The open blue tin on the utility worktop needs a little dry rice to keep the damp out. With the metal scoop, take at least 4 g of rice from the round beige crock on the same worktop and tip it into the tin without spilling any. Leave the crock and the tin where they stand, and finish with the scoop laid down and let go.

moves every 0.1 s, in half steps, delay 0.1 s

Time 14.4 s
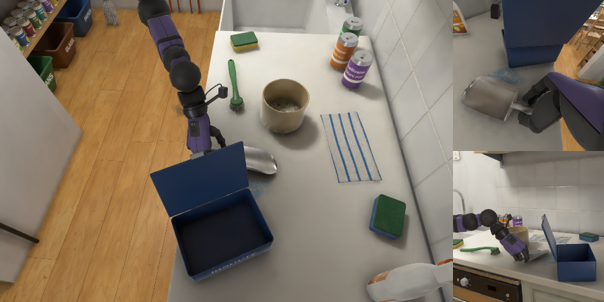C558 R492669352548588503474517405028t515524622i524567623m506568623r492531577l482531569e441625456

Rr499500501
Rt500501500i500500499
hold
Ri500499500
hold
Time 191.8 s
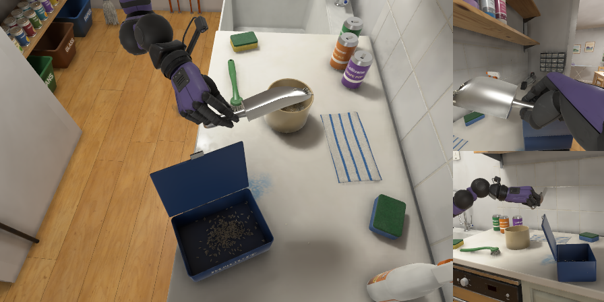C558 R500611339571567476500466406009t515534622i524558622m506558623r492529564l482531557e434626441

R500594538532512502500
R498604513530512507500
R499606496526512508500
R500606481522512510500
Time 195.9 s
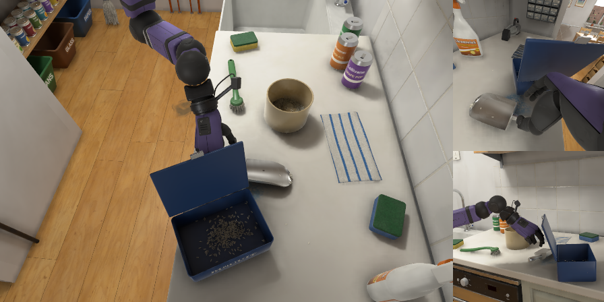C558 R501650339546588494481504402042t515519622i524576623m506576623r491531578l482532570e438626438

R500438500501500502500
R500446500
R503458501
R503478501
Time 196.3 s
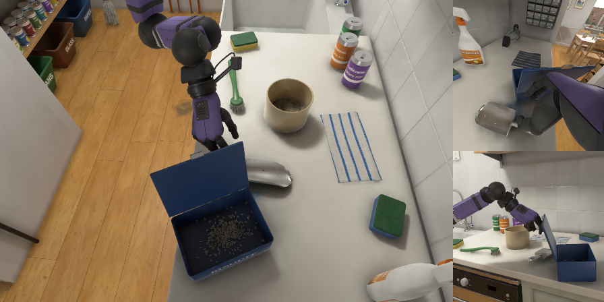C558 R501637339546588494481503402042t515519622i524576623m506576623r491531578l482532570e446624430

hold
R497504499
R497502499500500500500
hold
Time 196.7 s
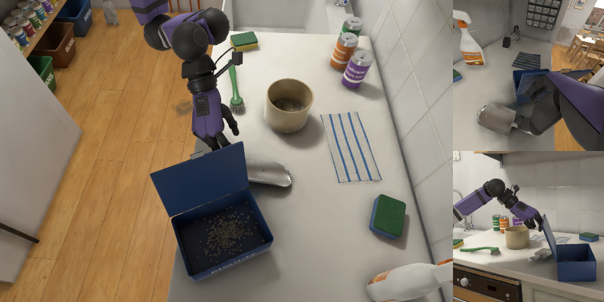C558 R501635339546589494481504402042t515519622i524576623m506576623r491531578l482532570e451623426

hold
hold
hold
hold
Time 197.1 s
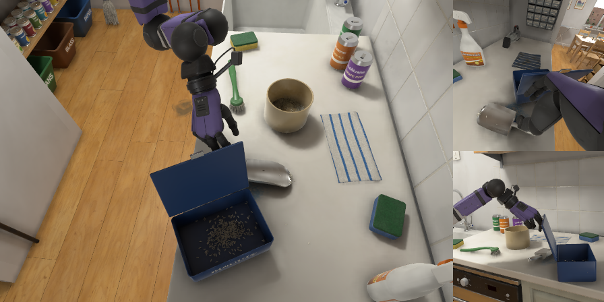C558 R501635339546589494481504402042t515519622i524576623m506576623r491531578l482532570e450623427

hold
hold
hold
hold
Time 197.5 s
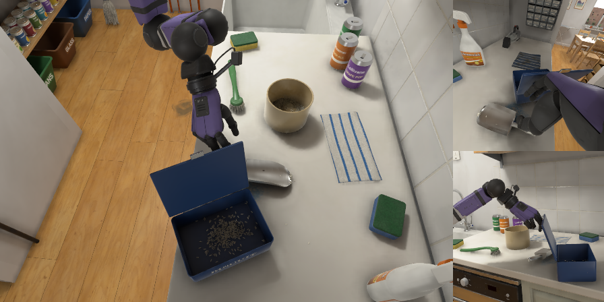C558 R501635339546589494481504402042t515519622i524576623m506576623r491531578l482532570e450623427

hold
hold
R495512516499496504500t500498500i500502500m500503500
R488526533499490509500t500491500i500509500m500510500
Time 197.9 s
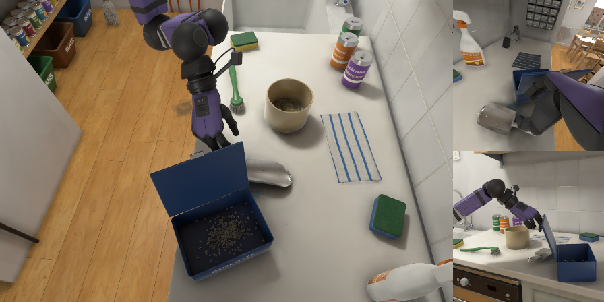C558 R501635339546589494481503402042t515519622i524576623m506576623r491531578l482532570e450623427

R479538553500486513500
R477540560499484515500
R478534556498486513500
R480524542499488509500
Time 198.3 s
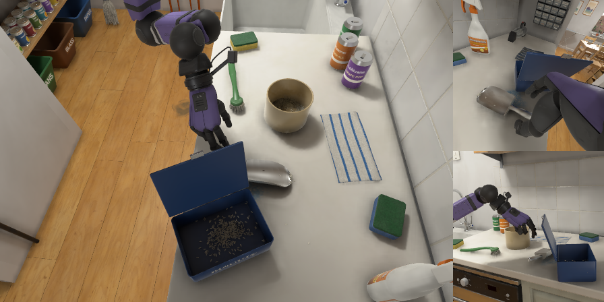C558 R497643350537593498491501400059t515511622i524585623m506585623r491531578l482532570e443625435

R488512523499494504500
hold
hold
hold
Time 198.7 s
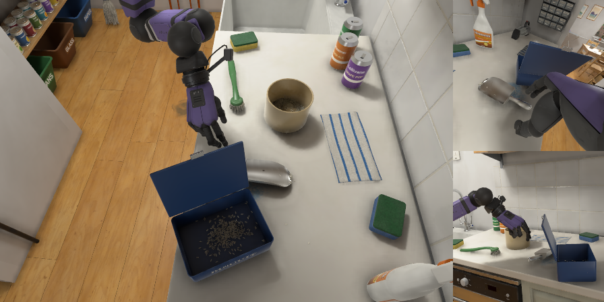C558 R495645355535594498494500400060t515510622i524585623m506585623r491531578l482532570e437626440

hold
hold
hold
hold
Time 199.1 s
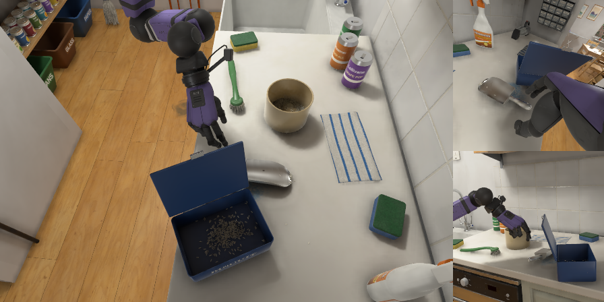C558 R494645355535594499494501400060t515510622i524585623m506585623r491531578l482532570e437626440

hold
hold
hold
hold
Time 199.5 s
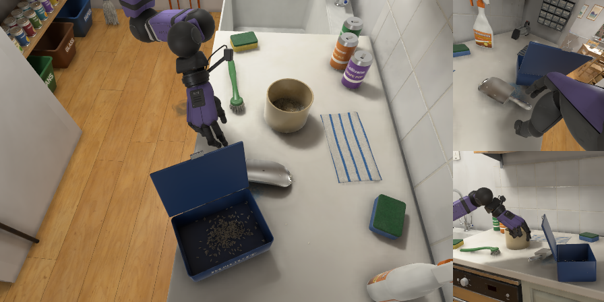C558 R494645354535594499494501400060t515510622i524585623m506585623r491531578l482532570e437626440

done
